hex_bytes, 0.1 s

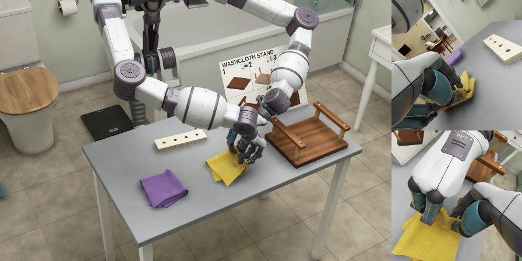R 227 1359 1455, -30 95 -6, 85 30 44, 3, tips 21 44 154, 33 67 155, 9 69 154. L 195 1357 1524, -22 95 -21, 84 30 46, 4, tips 19 -45 153, 33 -69 155, 9 -69 156. Base. Camera 2221, 2 64 77, 100 -2 0

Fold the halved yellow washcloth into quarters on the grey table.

80088D8317B78027FCFFF8008008008008008008008008007FE88D8307BD7F5808FFF800800800800800800800800800800800800
